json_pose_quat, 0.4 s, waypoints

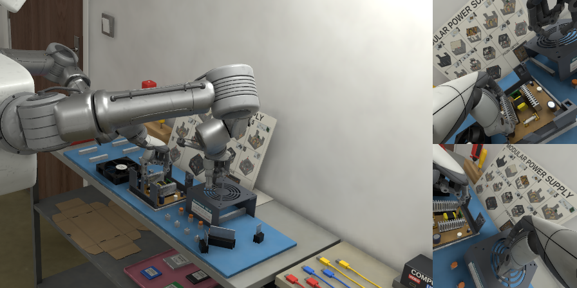R 644 -173 111, 0 0 -100, 87 49 0, 9, tips 17 33 123, 18 69 123, 7 47 80, -11 43 71. L 586 26 71, 0 0 -100, -100 1 0, 35, tips 13 -15 134, 17 -85 135, 7 -48 68, -11 -46 61. Base. Camera -435 -1270 922, 64 65 -41, 74 -67 9
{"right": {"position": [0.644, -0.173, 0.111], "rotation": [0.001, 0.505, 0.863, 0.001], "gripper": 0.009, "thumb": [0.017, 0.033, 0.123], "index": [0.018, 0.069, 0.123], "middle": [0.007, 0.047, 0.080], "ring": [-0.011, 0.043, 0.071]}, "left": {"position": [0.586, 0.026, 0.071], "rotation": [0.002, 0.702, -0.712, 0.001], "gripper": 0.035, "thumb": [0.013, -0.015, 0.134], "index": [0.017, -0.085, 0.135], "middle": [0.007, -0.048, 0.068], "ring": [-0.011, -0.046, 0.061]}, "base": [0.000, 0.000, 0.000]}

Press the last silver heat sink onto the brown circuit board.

{"right": {"thumb": [0.017, 0.033, 0.122], "index": [0.018, 0.068, 0.124], "middle": [0.007, 0.047, 0.081]}, "left": {"position": [0.589, 0.028, 0.070], "rotation": [0.002, 0.708, -0.706, -0.008], "gripper": 0.020, "thumb": [0.015, -0.048, 0.127], "index": [0.020, -0.052, 0.127], "ring": [-0.011, -0.046, 0.060]}}
